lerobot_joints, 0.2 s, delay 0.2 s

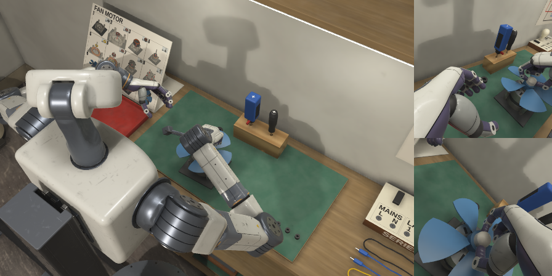R joints 34 21 -61 121 11 -92 53, 447 2 927, 2 1 -100, 96 27 3, 12, tips 17 28 107, 21 65 109, 6 45 62, -10 43 56, -22 42 51. L joints 9 62 -20 112 99 -48 11, 453 208 982, -23 -67 -71, -94 33 0, 64, tips 15 -7 124, 21 -86 125, 5 -86 125, -13 -87 121, -27 -88 109. Torso joints 766. Base. Camera -198 -523 2085, 47 38 -80, 60 -80 -2
{"right_j1.pos": 34.1, "right_j2.pos": 20.7, "right_j3.pos": -61.4, "right_j4.pos": 120.6, "right_j5.pos": 11.2, "right_j6.pos": -91.8, "right_j7.pos": 53.0, "right_grip.pos": 13, "right_thumb_x.pos": 17.2, "right_thumb_y.pos": 27.5, "right_thumb_z.pos": 107.0, "right_index_x.pos": 20.9, "right_index_y.pos": 64.5, "right_index_z.pos": 108.8, "right_middle_x.pos": 6.1, "right_middle_y.pos": 45.1, "right_middle_z.pos": 62.5, "right_ring_x.pos": -10.0, "right_ring_y.pos": 42.9, "right_ring_z.pos": 56.1, "right_little_x.pos": -22.0, "right_little_y.pos": 42.0, "right_little_z.pos": 50.5, "left_j1.pos": 9.2, "left_j2.pos": 62.1, "left_j3.pos": -20.0, "left_j4.pos": 112.3, "left_j5.pos": 99.1, "left_j6.pos": -48.3, "left_j7.pos": 10.8, "left_grip.pos": 66, "left_thumb_x.pos": 15.1, "left_thumb_y.pos": -7.3, "left_thumb_z.pos": 124.2, "left_index_x.pos": 21.2, "left_index_y.pos": -85.9, "left_index_z.pos": 125.3, "left_middle_x.pos": 4.6, "left_middle_y.pos": -86.3, "left_middle_z.pos": 124.8, "left_ring_x.pos": -12.6, "left_ring_y.pos": -86.5, "left_ring_z.pos": 121.5, "left_little_x.pos": -27.1, "left_little_y.pos": -88.4, "left_little_z.pos": 108.8, "t1.pos": 765.8, "forward.pos": 0.0, "left.pos": 0.0, "turn_left.pos": 0.0}

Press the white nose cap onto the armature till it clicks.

{"right_j1.pos": 34.0, "right_j2.pos": 20.7, "right_j3.pos": -61.5, "right_j4.pos": 120.5, "right_j5.pos": 11.2, "right_j6.pos": -91.7, "right_j7.pos": 53.0, "right_grip.pos": 16, "right_thumb_x.pos": 17.0, "right_thumb_y.pos": 24.0, "right_thumb_z.pos": 107.5, "right_index_x.pos": 20.7, "right_index_y.pos": 67.8, "right_index_z.pos": 108.9, "right_middle_x.pos": 6.1, "right_middle_y.pos": 45.2, "right_middle_z.pos": 62.4, "right_ring_x.pos": -10.1, "right_ring_y.pos": 43.1, "right_ring_z.pos": 56.1, "right_little_x.pos": -21.7, "right_little_y.pos": 42.0, "right_little_z.pos": 50.4, "left_j1.pos": 9.3, "left_j2.pos": 62.1, "left_j3.pos": -20.0, "left_j4.pos": 112.3, "left_j5.pos": 99.1, "left_j6.pos": -48.3, "left_j7.pos": 10.8, "left_grip.pos": 67, "left_thumb_x.pos": 15.3, "left_thumb_y.pos": -7.1, "left_thumb_z.pos": 124.2, "left_index_x.pos": 20.7, "left_index_y.pos": -85.7, "left_index_z.pos": 125.2, "left_middle_x.pos": 4.8, "left_middle_y.pos": -85.9, "left_middle_z.pos": 125.0, "left_ring_x.pos": -12.7, "left_ring_y.pos": -85.9, "left_ring_z.pos": 121.6, "left_little_x.pos": -27.0, "left_little_y.pos": -88.6, "left_little_z.pos": 109.3, "t1.pos": 765.6, "forward.pos": 0.0, "left.pos": -0.1, "turn_left.pos": 0.0}
